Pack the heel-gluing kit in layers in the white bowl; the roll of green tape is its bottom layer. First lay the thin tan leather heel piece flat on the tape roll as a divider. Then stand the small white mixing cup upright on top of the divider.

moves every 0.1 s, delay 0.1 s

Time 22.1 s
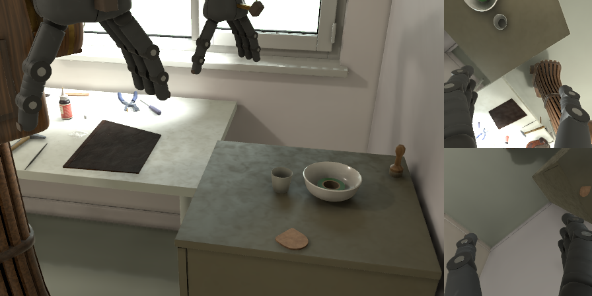C528 R468552368500600500574500567126t500425645i523574647m500574647r477574647e395523402 L503579490500600500426500433126t500576645i523426647m500426647r477426647e468522569

hold
Li500498499r500498499
Li500490495r500490495
Li500486493r500486493
Li500480489r500480489
Li500485491r500485491
Li500487491r500487491
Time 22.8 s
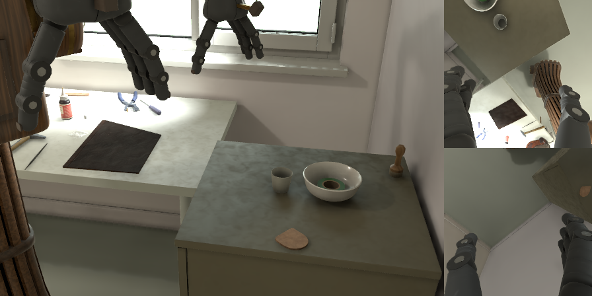C528 R468552368500600500574500567126t500425645i523574647m500574647r477574647e395523402 L503579490500600500426500433126t500576645i523412640m500426647r477412640e468522569

Li500491493r500491493
hold
hold
R500501500e499503500 L500501500
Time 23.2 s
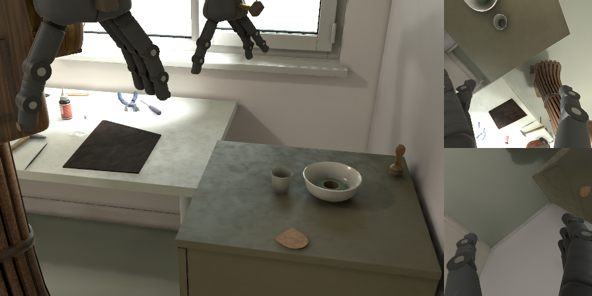C528 R468552368500600500574500567126t500425645i523574647m500574647r477574647e395523402 L503579490500600500426500433126t500576645i523399630m500426647r477399630e468522569

R500506500e500507500 L500506500e500507500
R499513500e500513500 L499513500e500514500
R500519500e499516501 L499519500e500519500
R500523500e497512503 L500523500e502525501
